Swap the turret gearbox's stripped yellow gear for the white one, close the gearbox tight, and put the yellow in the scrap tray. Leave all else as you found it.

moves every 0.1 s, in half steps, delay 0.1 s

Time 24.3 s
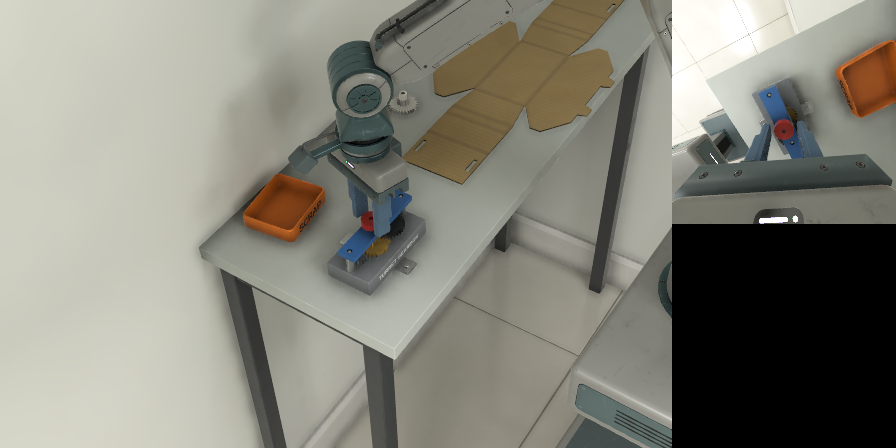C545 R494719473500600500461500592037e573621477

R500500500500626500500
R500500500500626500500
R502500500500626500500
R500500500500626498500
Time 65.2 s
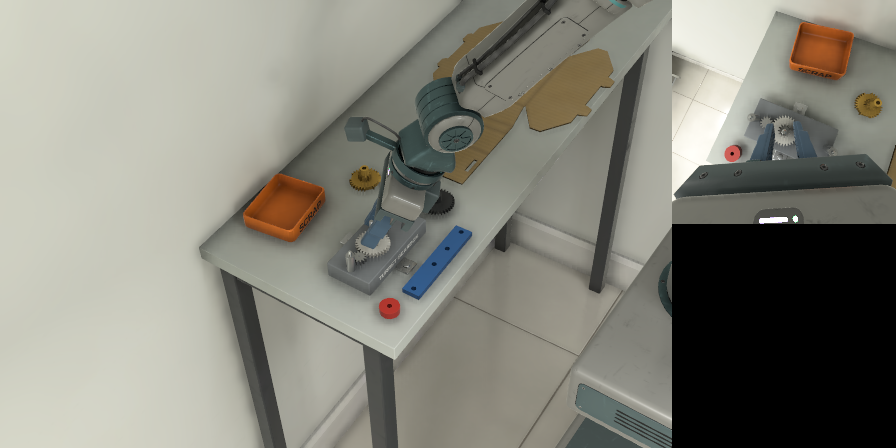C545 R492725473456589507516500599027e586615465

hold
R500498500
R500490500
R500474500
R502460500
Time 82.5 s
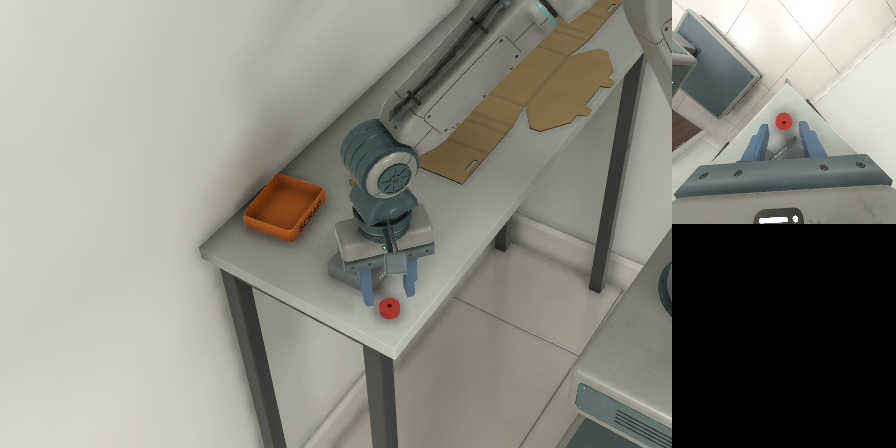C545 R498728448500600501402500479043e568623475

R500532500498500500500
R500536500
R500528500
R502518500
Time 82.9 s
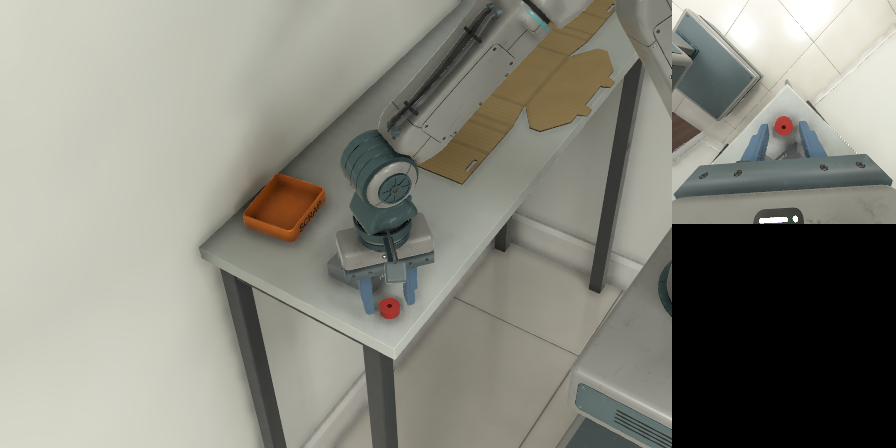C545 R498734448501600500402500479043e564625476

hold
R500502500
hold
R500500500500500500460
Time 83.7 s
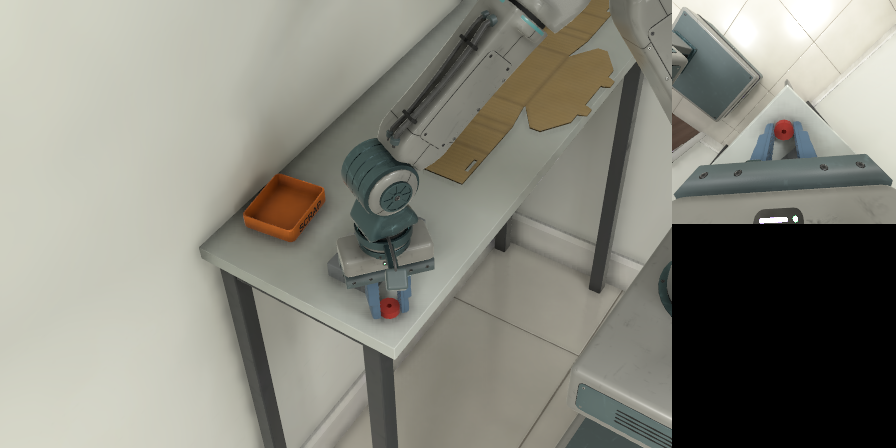C545 R498736448500600500402500479027e564625476

hold
R500480500500498500500
R500458502500492500500
R499432508500474500500
R496418518500452500500
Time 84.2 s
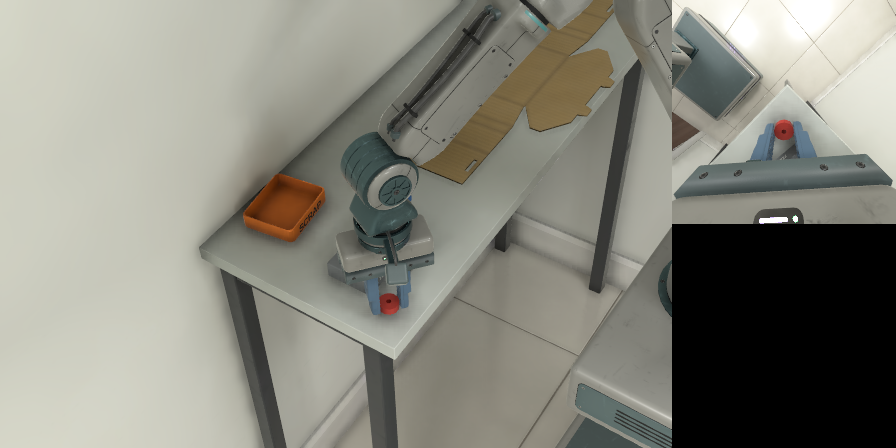C545 R498730448500600500403500475027e568623476

R494416538500432500500
R490428555500420500500
R486454575500416500500e519506550
R483478583500418500500
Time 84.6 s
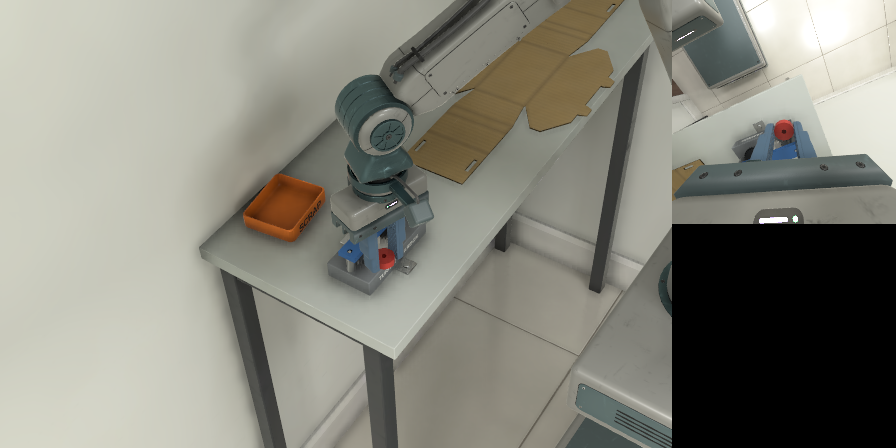C545 R496714457500600500427500432027e574622482

R485500581500438500500
R487510565500460502500
R494516538
R496516516502494500500
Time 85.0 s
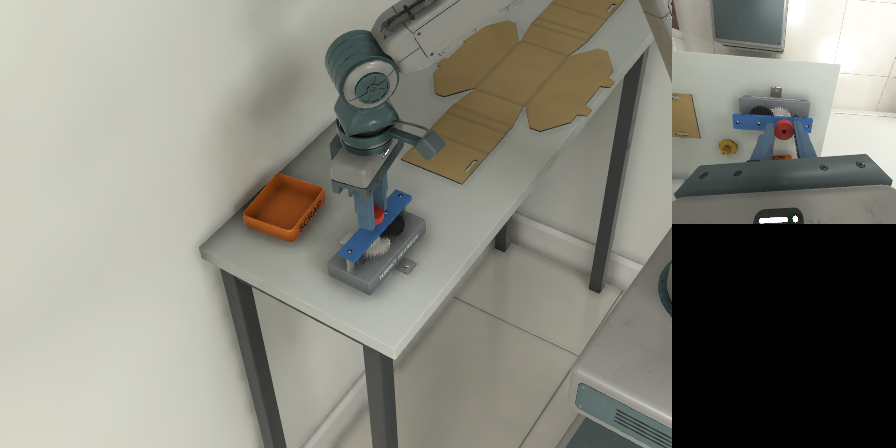C545 R494714472500600500458500409027e575625491

hold
R500504500
hold
hold
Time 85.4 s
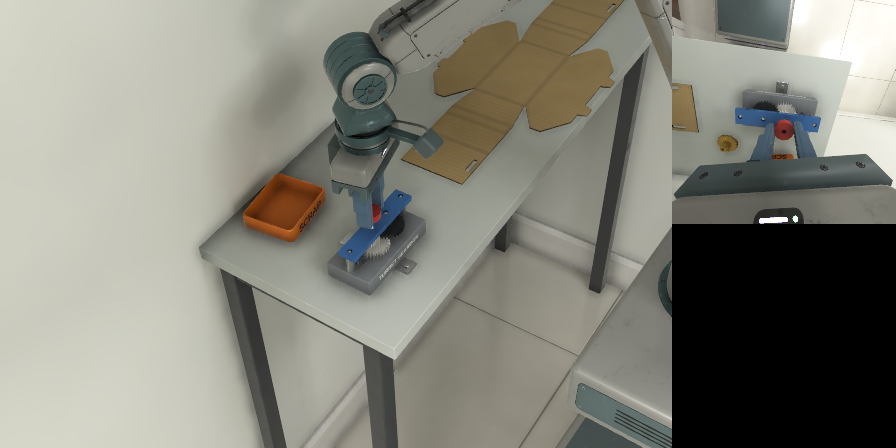C545 R494716473500600501459501409027e574625491

hold
R500504500
R500508500498500500500
R500510500
R500510502
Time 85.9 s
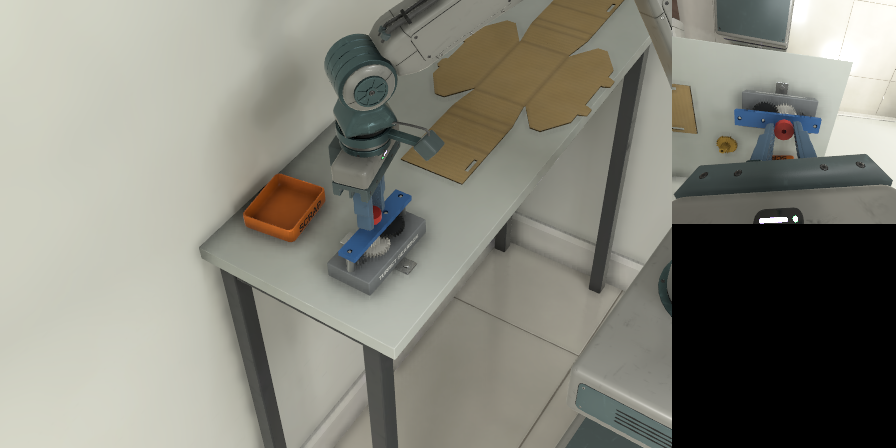C545 R494717473500600500459500409027e574626492

R500510500
R500510500
R500510500
R500510500
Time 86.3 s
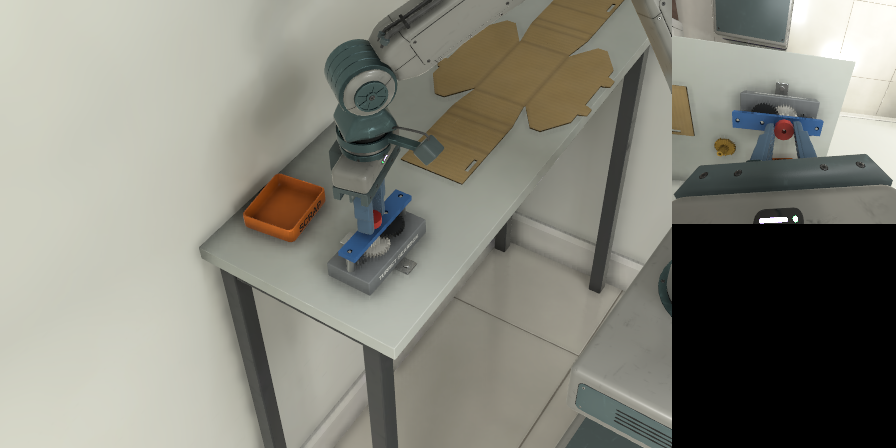C545 R494719473500600500459500409027e573626492

hold
hold
R500506500500522500500
R500504500500550500500
R500504500500584500500
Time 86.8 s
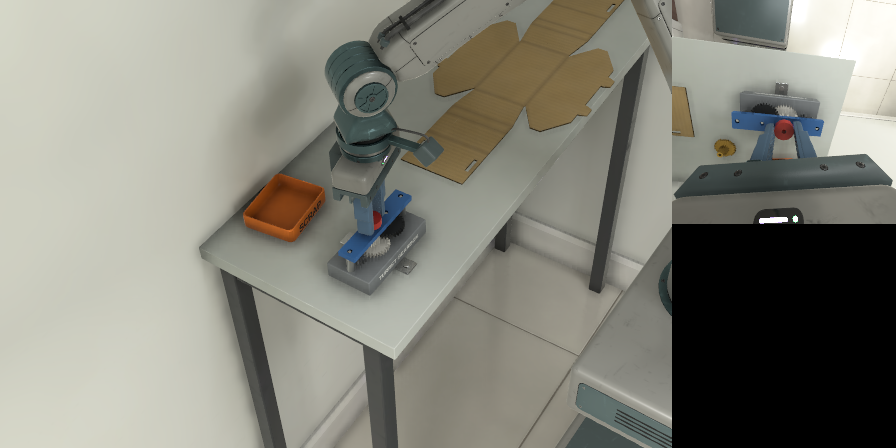C545 R494719473500600500450500413027e573626491

R500504500500610500500
R500504500500624500500
R500504500500628500500
R500504500500628500500
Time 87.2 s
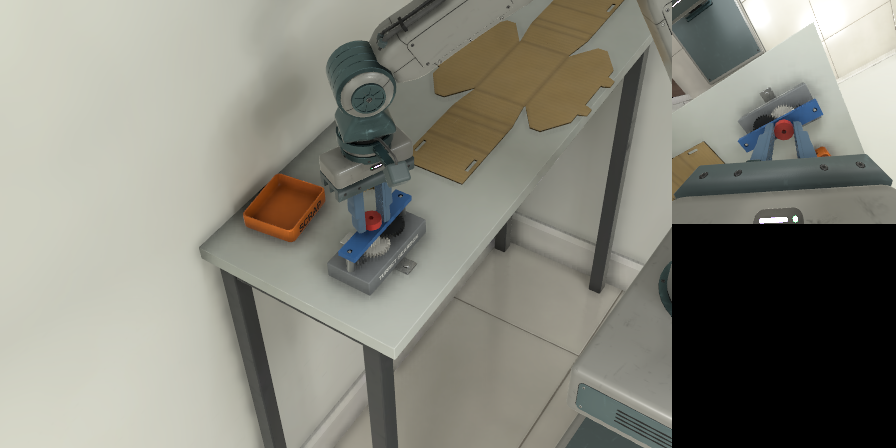C545 R494719473500600500404500472027e573623483

R500504500500628500500
R500504500500628500500
R500504500500628500500
R500504500500628500500
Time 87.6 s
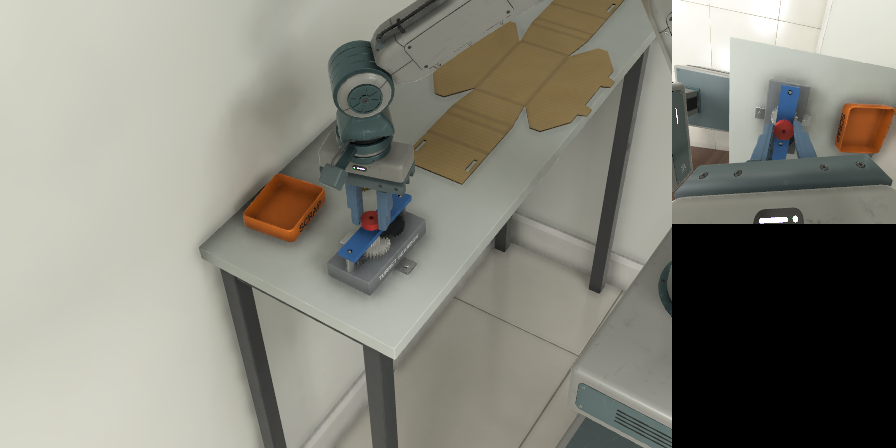C545 R494719473500600500418500557027e572621476

R500504500500628500500
R500504500500628500500
R500504500500628500500
R500504500500628500500
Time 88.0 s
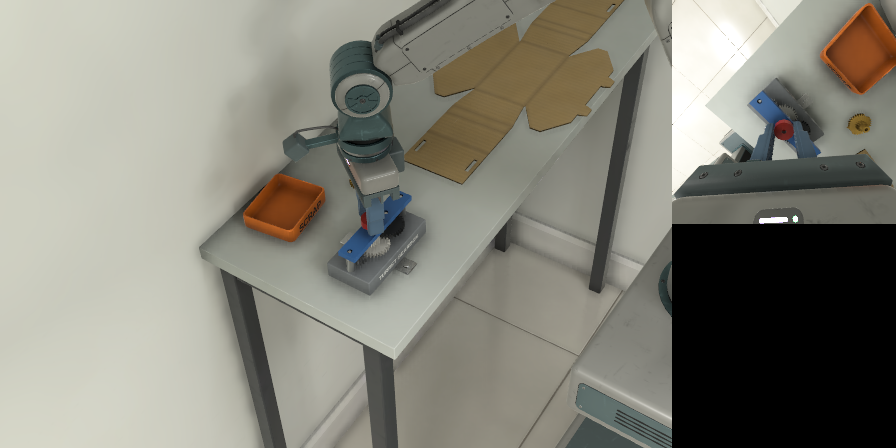C545 R494719473500600500493500600027e572620471

R500504502500628500500
R500504502500628500500
R500504500500628500500
R500504500500626500500
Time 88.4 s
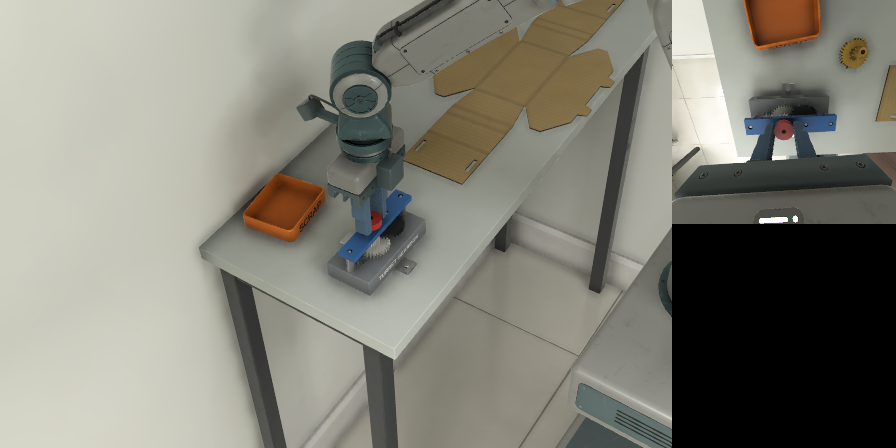C545 R494719473500600500573500568027e572620467

R500504500500626500500
R500504500500628500500
R500504502500628500500
R500504502500628500500
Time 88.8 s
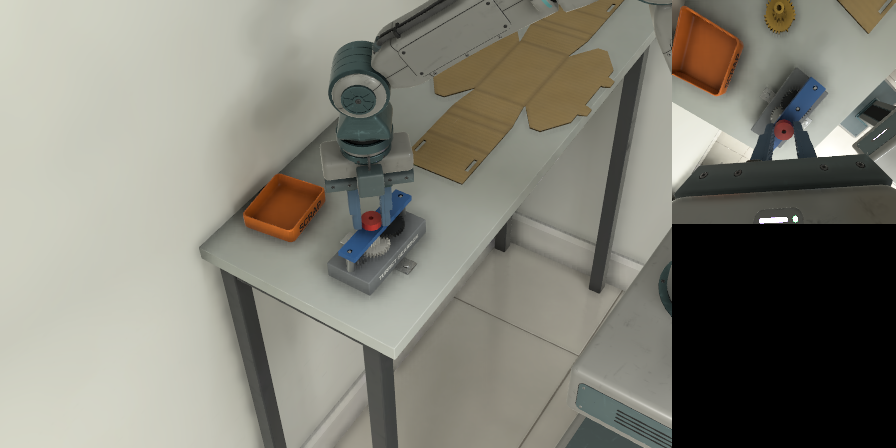C545 R494719473500600500599500487027e571619463

R500504502500624500500
R500504502500604500500
R500504502500580500500
R500504502500546500500
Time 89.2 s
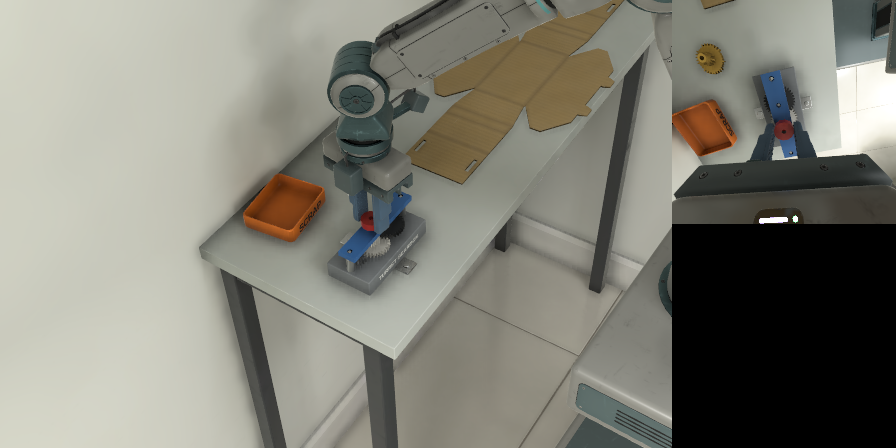C545 R494719473500600500561500421027e571619460

hold
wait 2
R500500500
hold
hold
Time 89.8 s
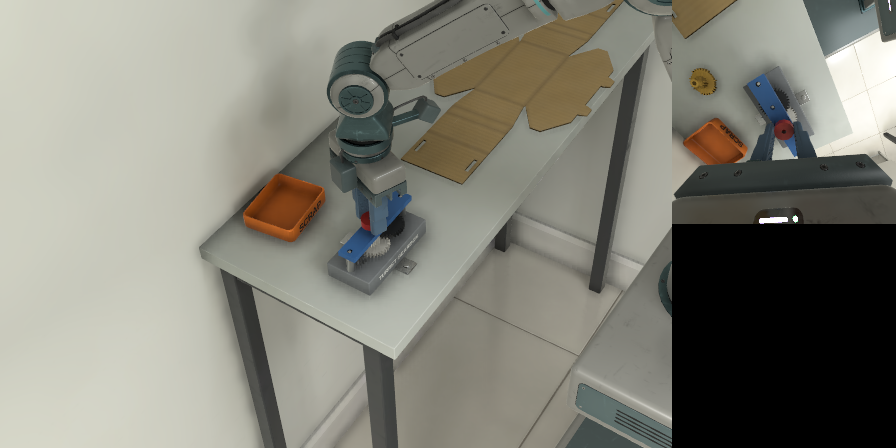C545 R494719473500600500550501413027e571619460

hold
R500502502500488500510
R500502502500472500500
R500504502500434500500
R500504502500398500500
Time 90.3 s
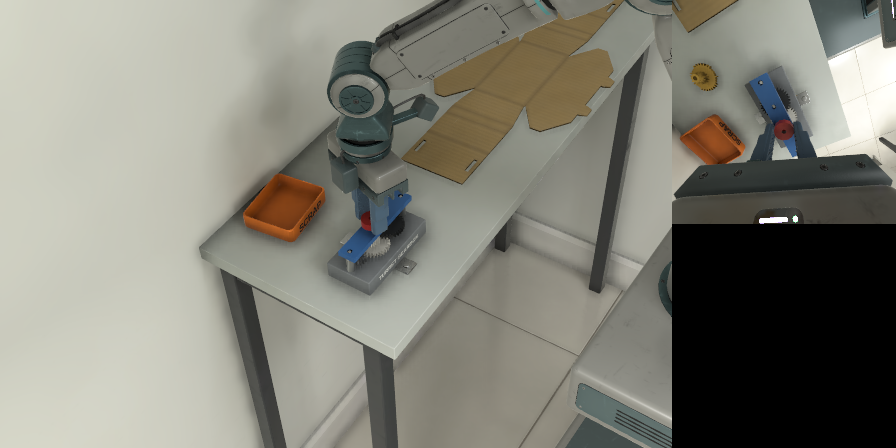C545 R494719473500600500561500421027e571619461

R500502502500378500500
R500502502500374500500
R500502500500372500500
R500500498500372500500
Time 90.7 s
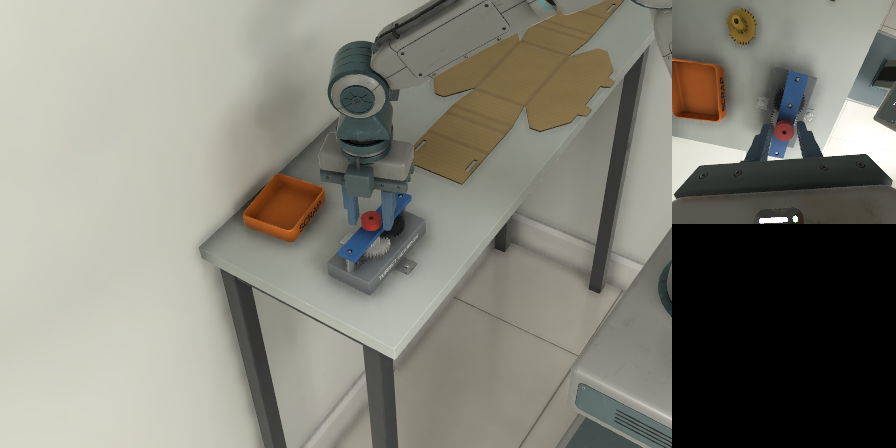C545 R494720473500600500600500493037e571619464

R500500500500374500500
R500500500500374500500
R500500500500374500500
R500500500500374500500
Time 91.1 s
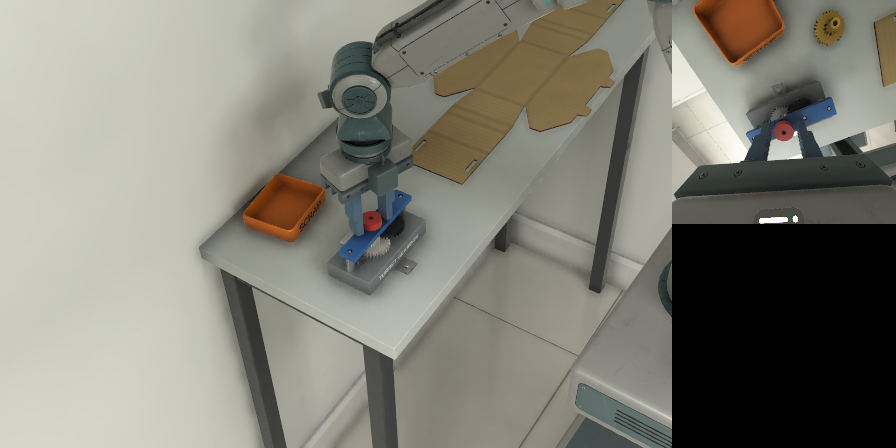C545 R493720473500600500568500574037e572620468

R500500500500374500500
R500500500500374500500
R500498500500374500500
R500498500500374500500
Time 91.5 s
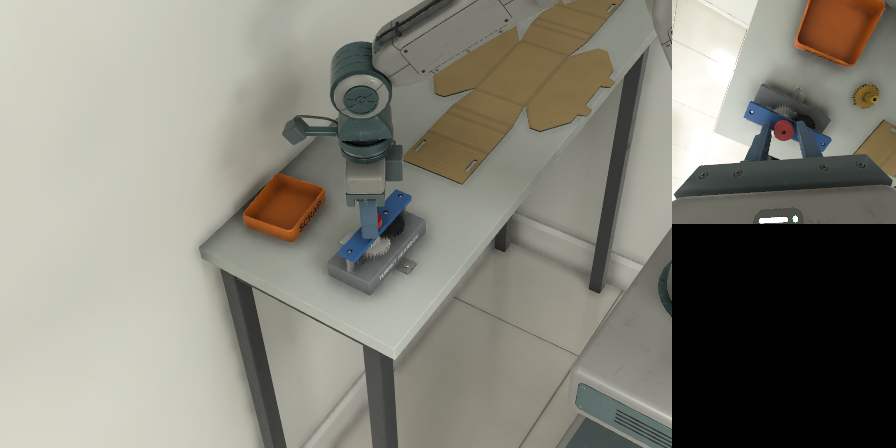C545 R493720473500600500486500599037e572620472

R500500500500374500500
R500500500500374500500e501506530
R500500500500374500500
R502500500500374500500
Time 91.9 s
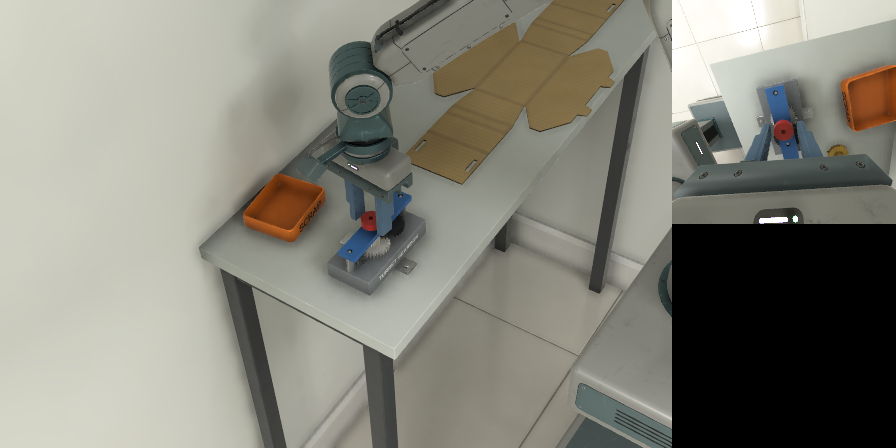C545 R493720473500600500414500551037e572621477

R500500498500374500500
R500500500500374500500
R500500502500374500500
R500500500500376500500
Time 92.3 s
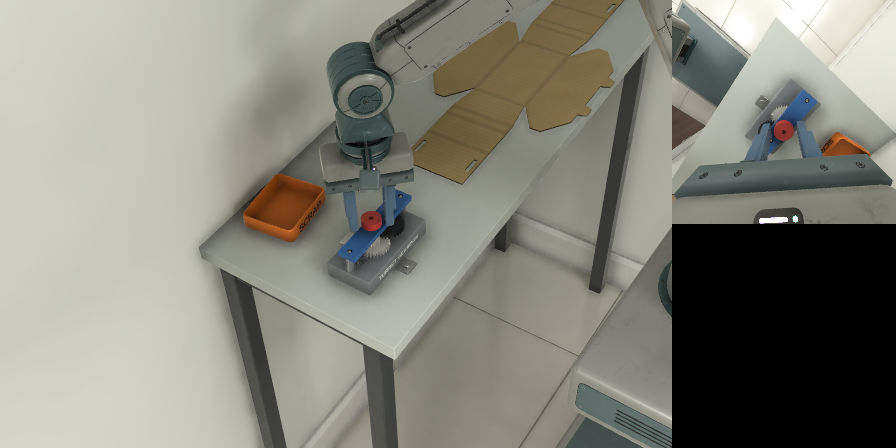C545 R493720473500600500406500465037e573623483

R500500500500386500500
R500498500500404500464
hold
R500500500500498500500
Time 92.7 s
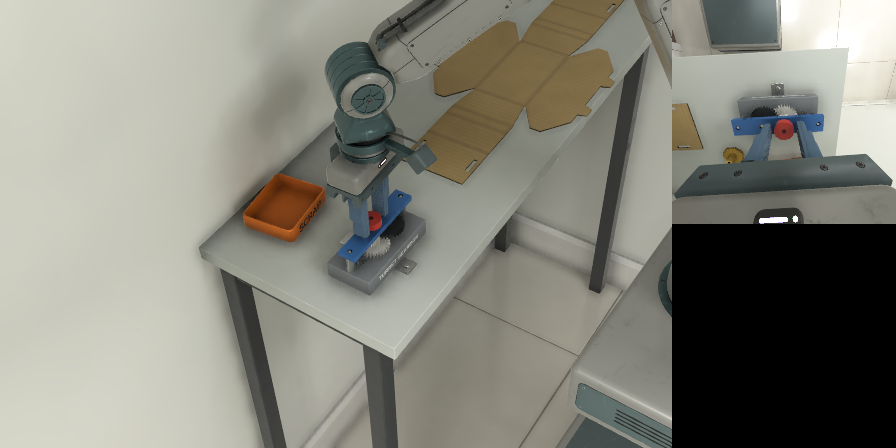C545 R493720473500600500455500411027e573625489

R500500500500556500500
R500500500498600500500
R500500500500622500500
R500500500500626500500
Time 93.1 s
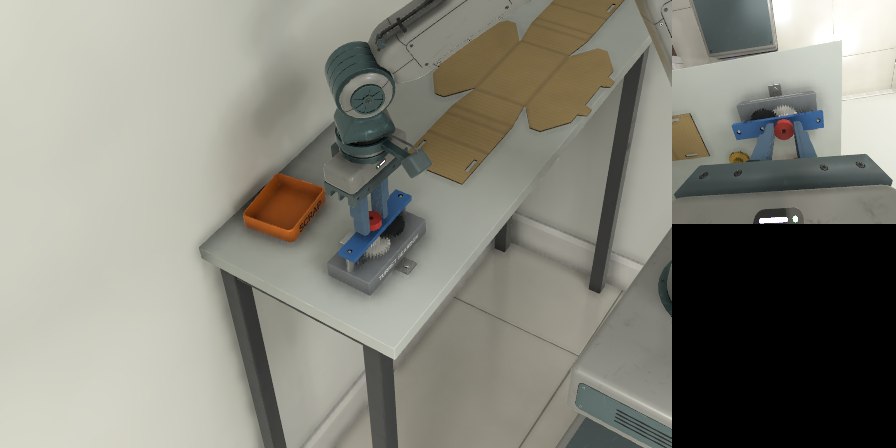C545 R493720473500600500420500440027e572623484

R500500500500626500500
R500502500500626500500
R500502500500626500500
R500502500500626500500
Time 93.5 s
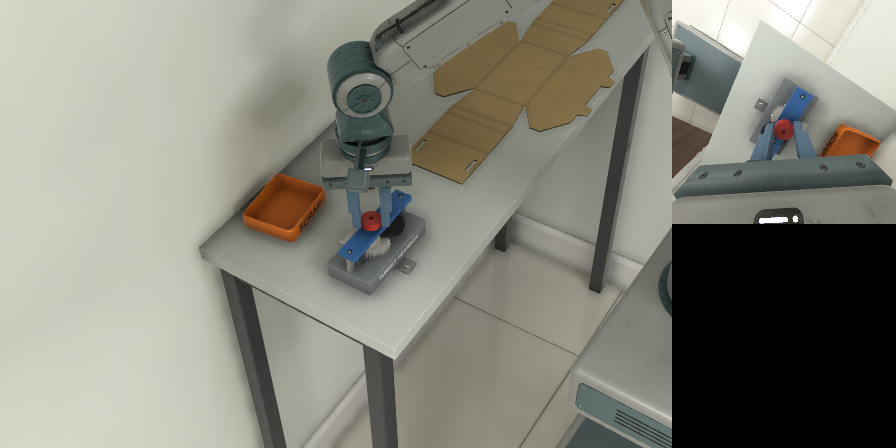C545 R494720473500600500403500524027e572621477

R500502500500626500500
R500502500500626500500
R500502500500626500500
R500502500500626500500
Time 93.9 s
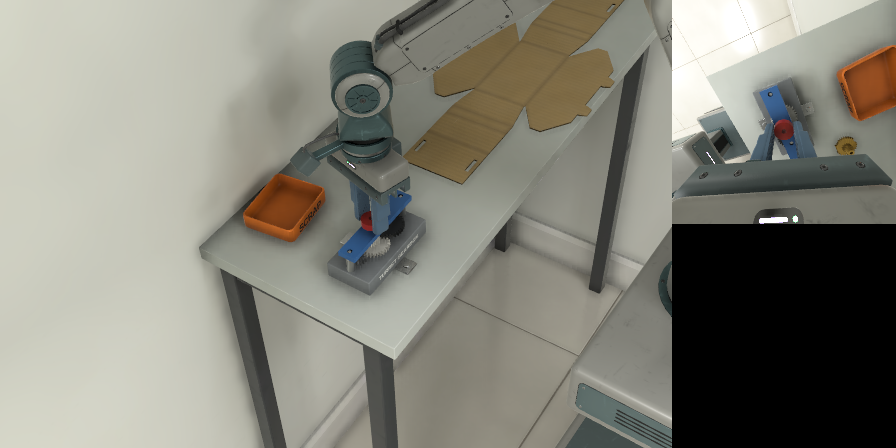C545 R494720473500600500458500591027e572620472

R500502500500626500500
R500502500500626500500
R500502502500626498500
R500502502500626498500
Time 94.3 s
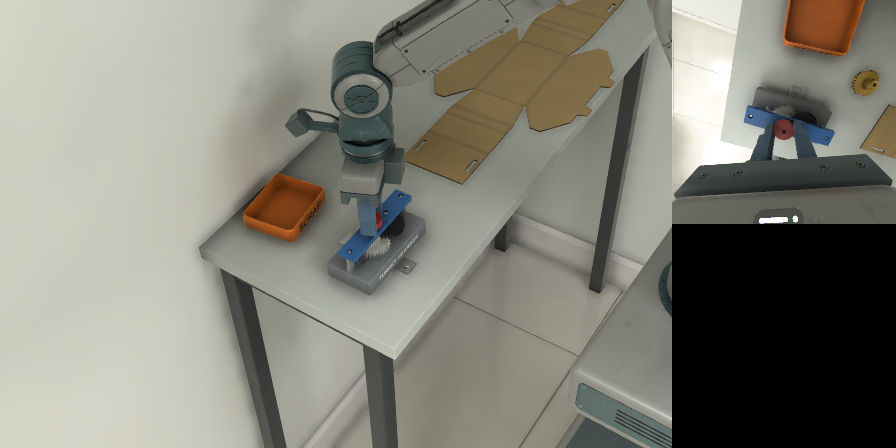C545 R494720473499600500544500590027e572620467

R500502502500626498500
R500502502500626500500
R500502502500628498500
R500502502500626498500
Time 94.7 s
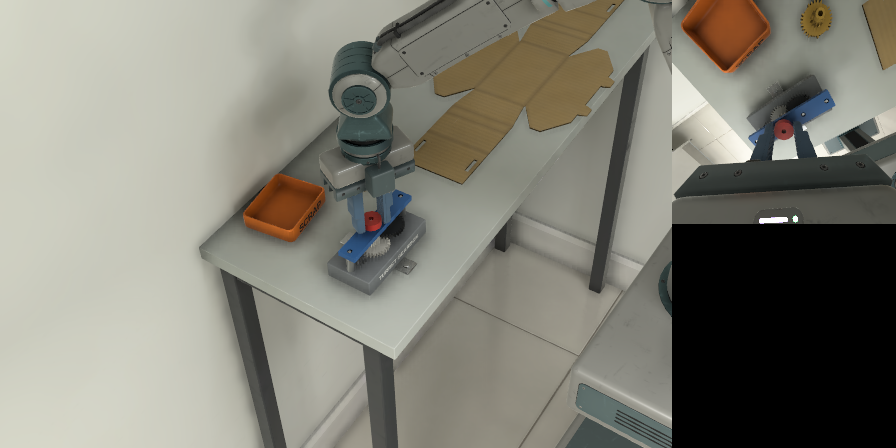C545 R494720472499600500597501522027e571619464

R500502502500626498500
R500502502500624498500
R500502502500620498500
R500502502500604498500
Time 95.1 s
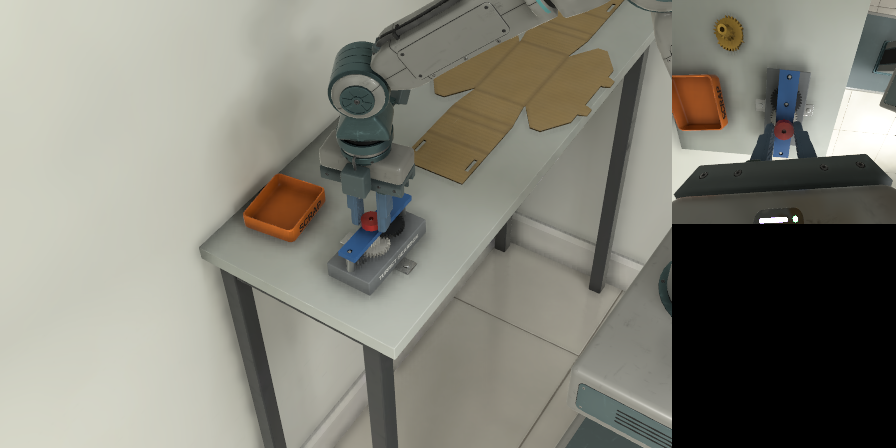C545 R494720473499600500579501439027e571619460

R500502502500566498500
hold
hold
hold
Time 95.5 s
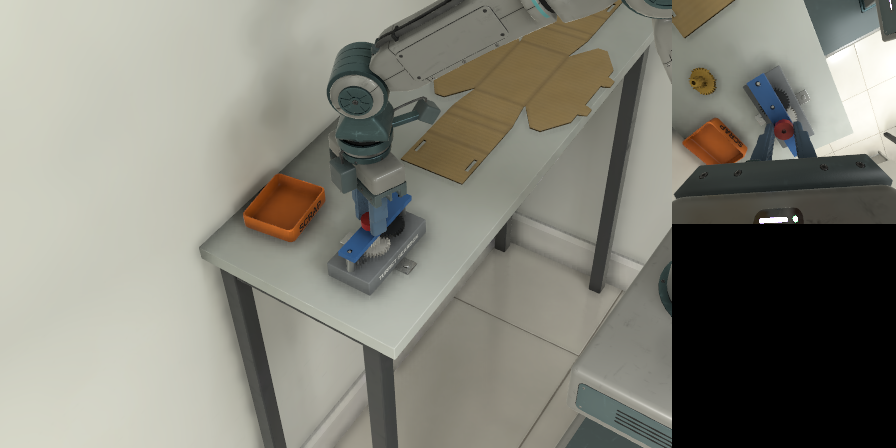C545 R493720473500600501550501413027e570619459

R500500500500500500500
hold
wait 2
R500502502498488500510
R500502502498470498500
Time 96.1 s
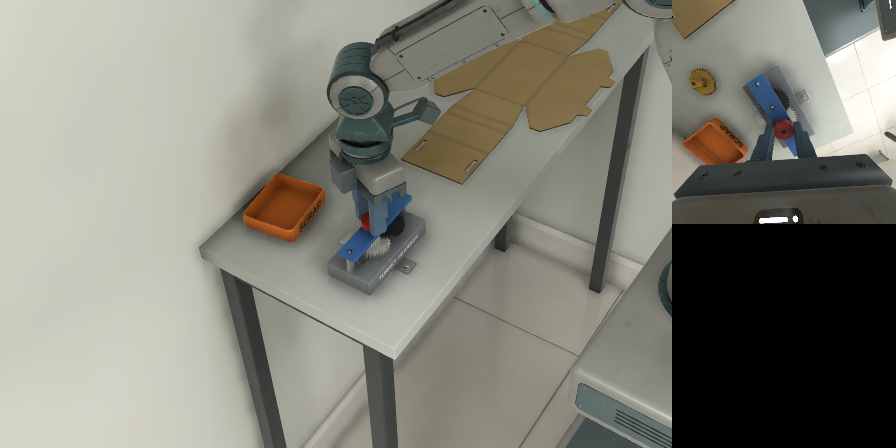C545 R493720473500600500551500414037e570619459

R500502502500432500500
R500500500500398500500
R502500498500378500500
R500500500500374500500
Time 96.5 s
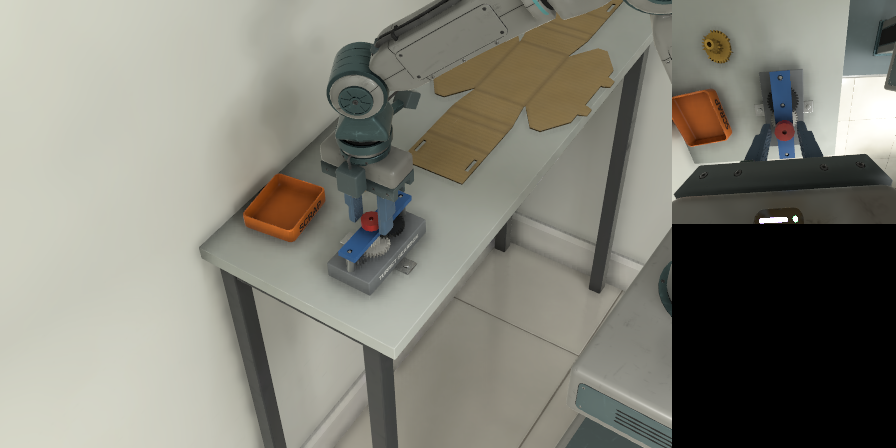C545 R494720473500600500592500461037e570620461

R500500500500374500500
R500498500500374500500
R500500500500374500500
R500500500500374500500
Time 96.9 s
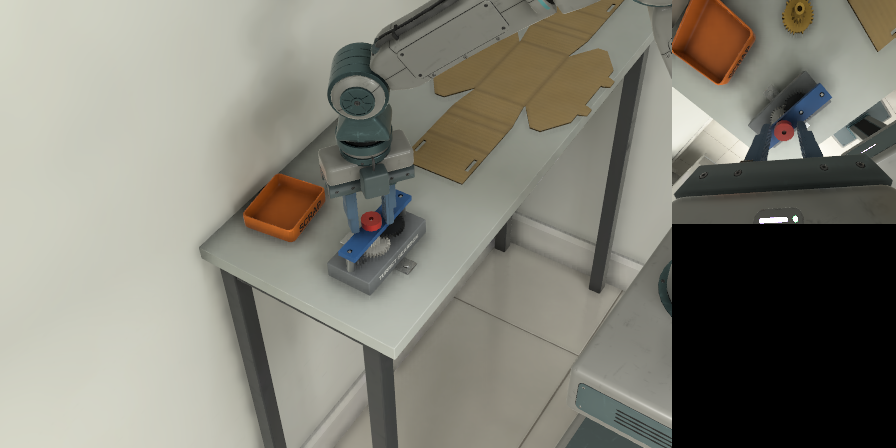C545 R493720473500600501588500547037e571620465

R500500500498374500500
R500500500498374500500
R500500500500374500500
R502498500500374500500
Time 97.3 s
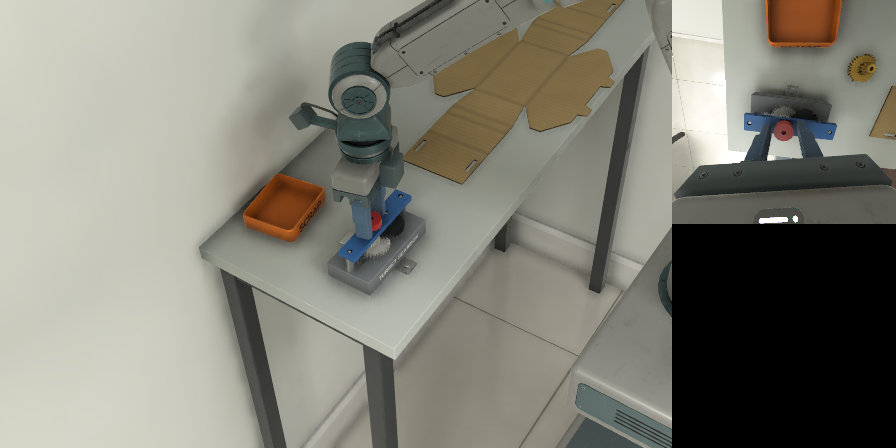C545 R493720473500600500519500598037e571620469

R502498500500374500500
R500500500500374500500
R500500500500374500500
R500500500500374500500
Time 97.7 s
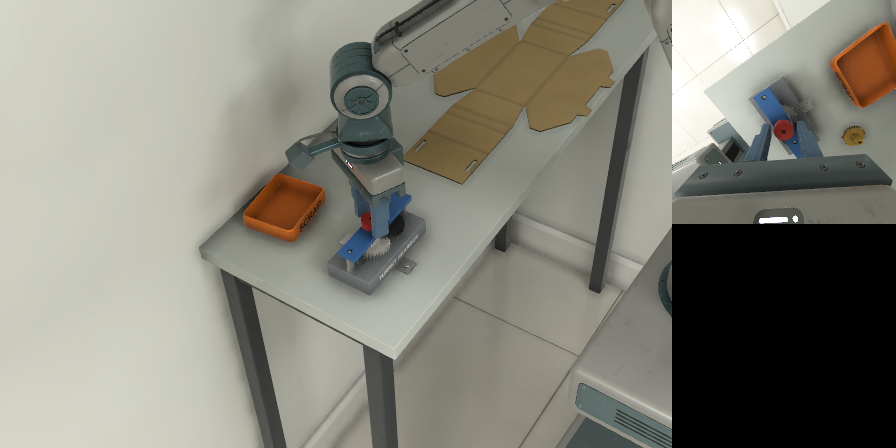C545 R494720473500600500435500576037e572620473

R500500500500374500500
R500500500500374500500
R500500500498374500500
R500498500498374500500e502508536
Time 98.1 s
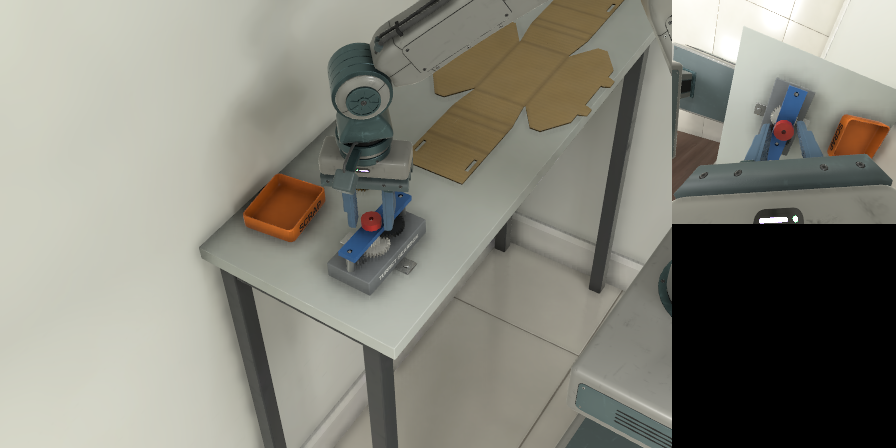C545 R494720473500600500400500498037e572621478

R500500500500374500500
R500500500500376502500
R500500500500386500500
R500500502500404500463
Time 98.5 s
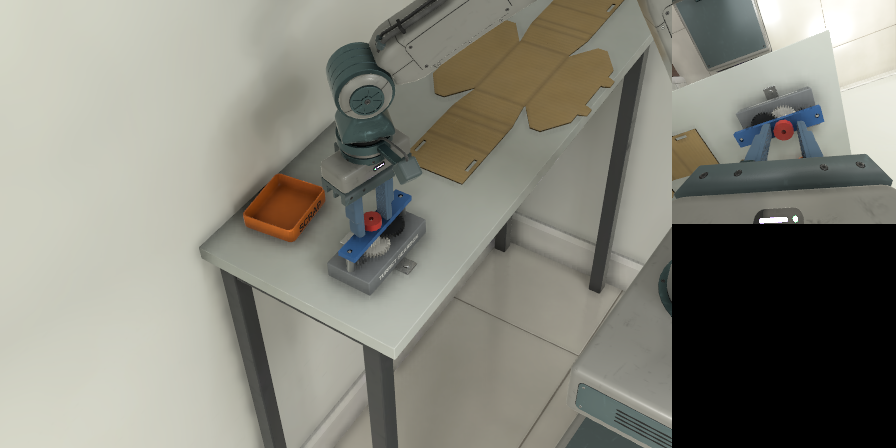C545 R494720473500600500436500423037e573623485

R500500500500448500500
R502500500500498500500
R502500500500556500500
R502500500500600500500
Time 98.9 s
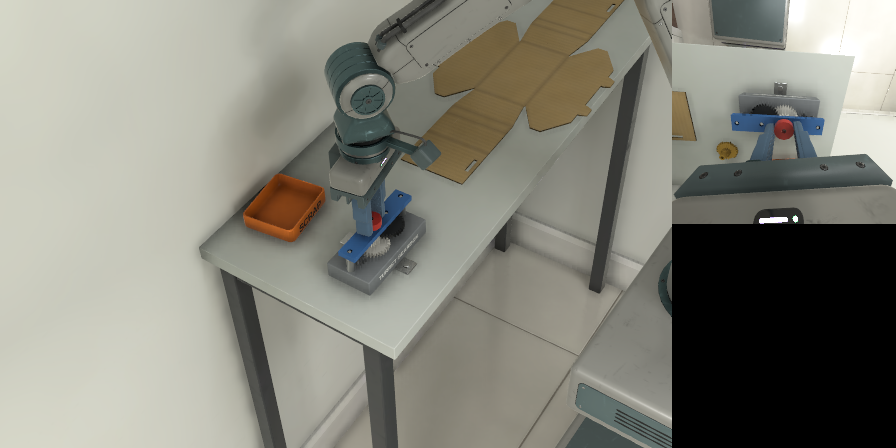C545 R493720473500600500443500418027e572624486

R502500500500624500500
R500500500500628500500
R500500498500628500500
R500500498500628500500
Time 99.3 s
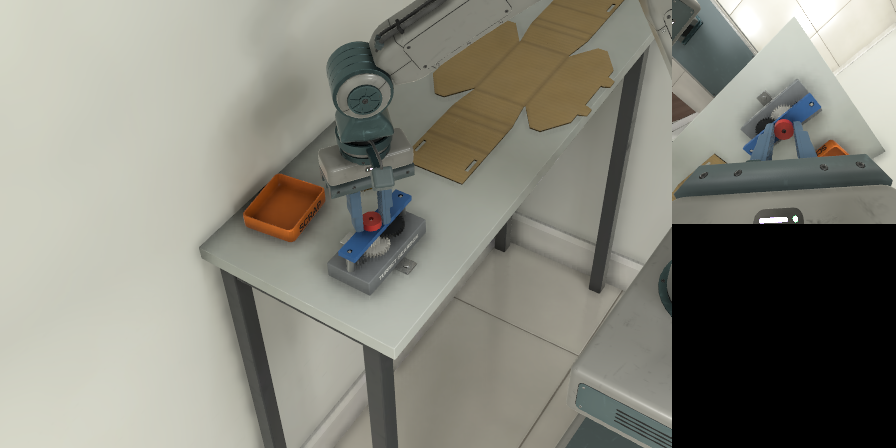C545 R494720473500600500400500491027e572622479

R500500500500626500500
R500500500500626500500
R500500500500626500500
R500500500500626500500
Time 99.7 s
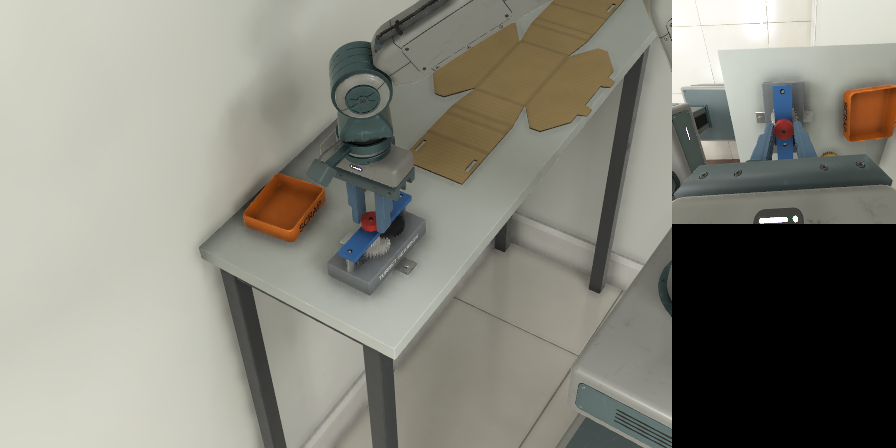C545 R494720473500600500431500572027e572620473

R500500500500626500500
R500500500500626500500
R498500500500626500500
R498500500500626500500
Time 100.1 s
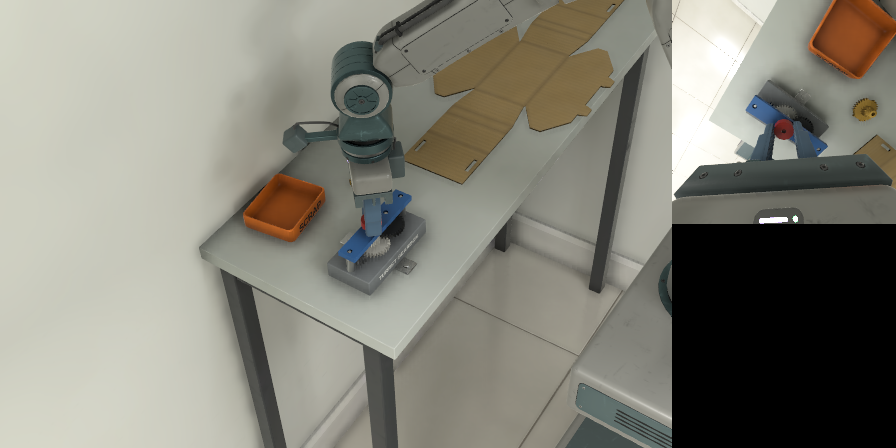C545 R494720473500600500512500599027e572620469

R498500500500626498500
R498500500500626498500
R500500502500626500500
R500500502502626500500
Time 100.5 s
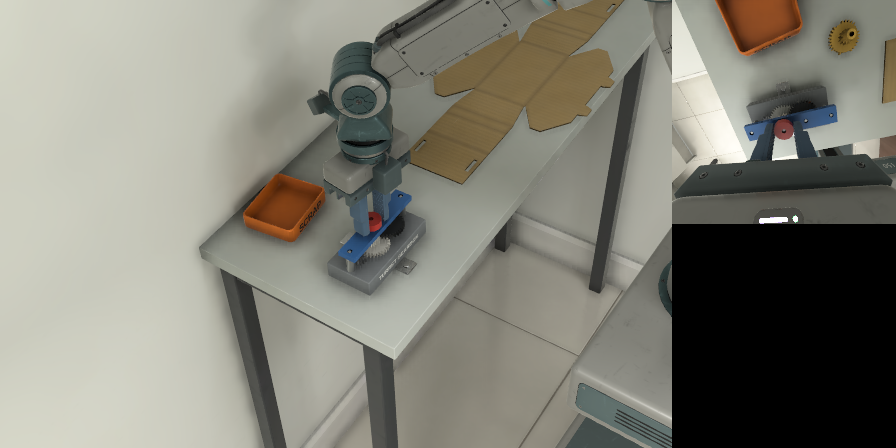C545 R494720472500600500585500553027e571619465

R500500502500626498500
R500500502500626498500
R500500502500626498500
R500500502500626498500
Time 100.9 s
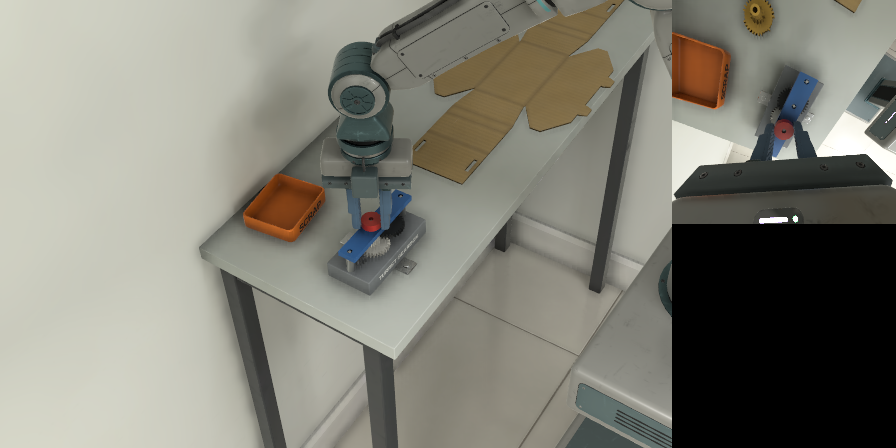C545 R494720472499600500595500468027e571619461

R500500502500618498500
R502500502500604498500
R502500500500566498500
hold
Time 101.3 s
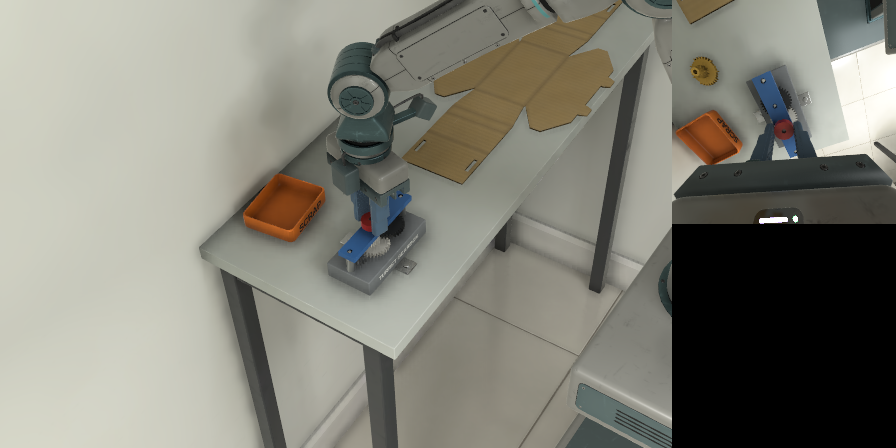C545 R493720473499600500551501414027e571619458

hold
hold
R502500502500488498510
R502500502500472498509
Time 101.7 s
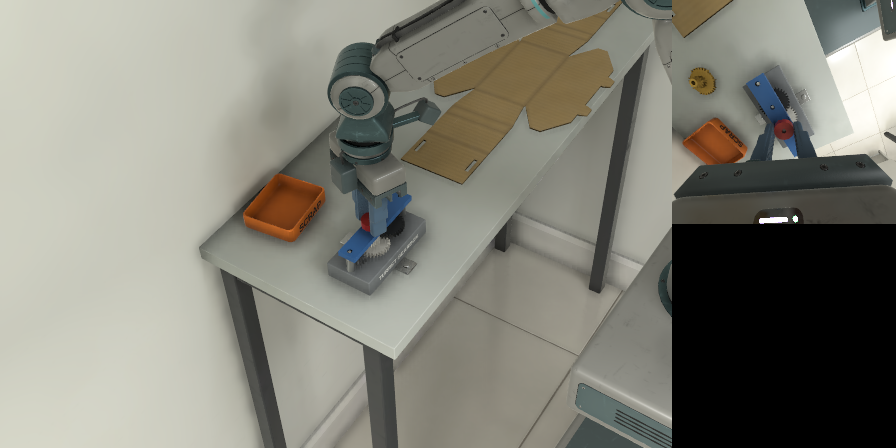C545 R493720473499600501552501415027e571619458

R502500502500434498500
R500500500498398498500
R500500498498378500500
R500500500500374500500
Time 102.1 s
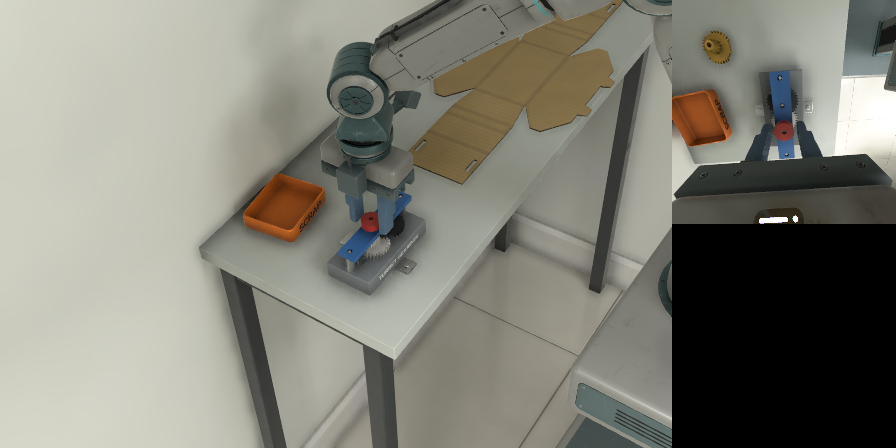C545 R494720473500600500592500461036e571619461

R500500500500374500500
R500500500500374500500
R500500500500374500500
R500498500500374500500
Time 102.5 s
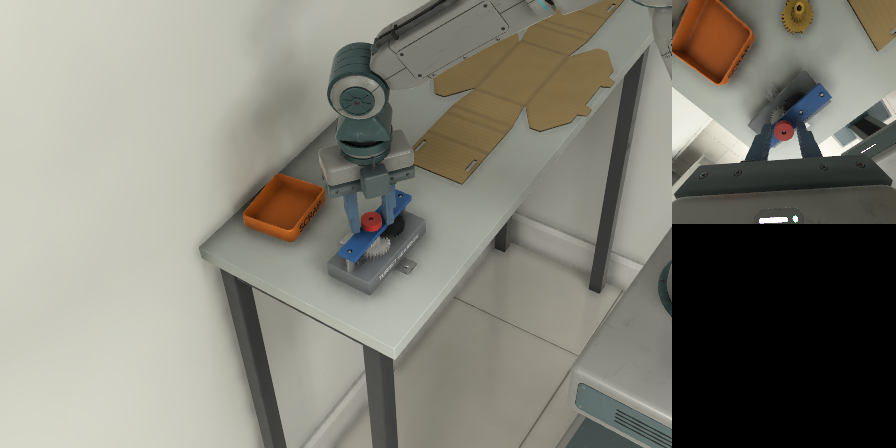C545 R494720473500600500588500547036e571619464

R500500500500374500500
R500500500498374500500
R500500500500374500500
R500500500500374500500
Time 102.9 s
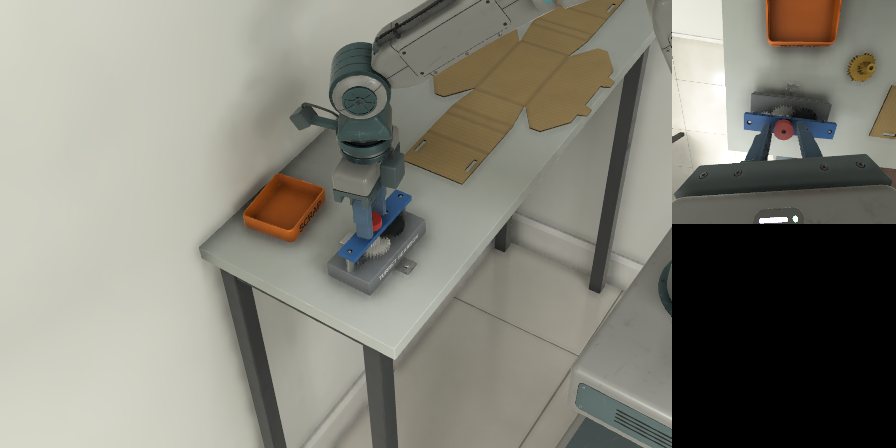C545 R494720473500600500519500598036e572620468

R500500500500374500500e503504528
R500500500500374500500
R500500502500374500500
R500500500500374500500
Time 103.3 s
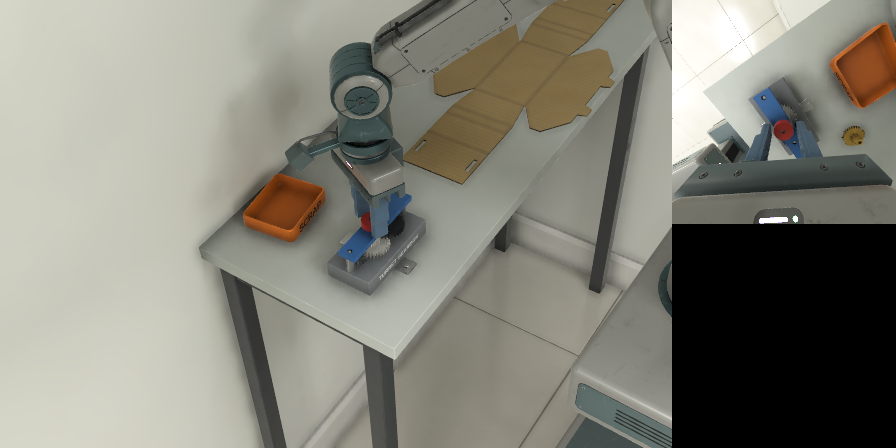C545 R494720473500600500436500576036e572620473

R500500500498374500500
R500500500498374500500
R500500500500374500500
R500500500500374500500
